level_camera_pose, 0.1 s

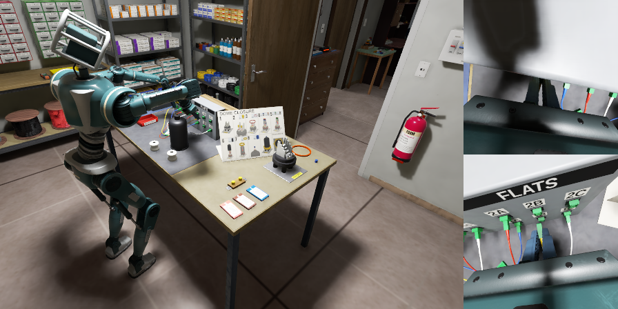R -199 741 1557, 40 83 38, 68 1 -73, 8. L -397 782 1823, 23 95 20, 67 -1 -74, 8. Base. Camera 884, 2 55 84, 100 -3 0
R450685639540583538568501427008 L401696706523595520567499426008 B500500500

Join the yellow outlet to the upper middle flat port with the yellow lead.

R451686640540584538568501427000 L403696707526594522567499426000
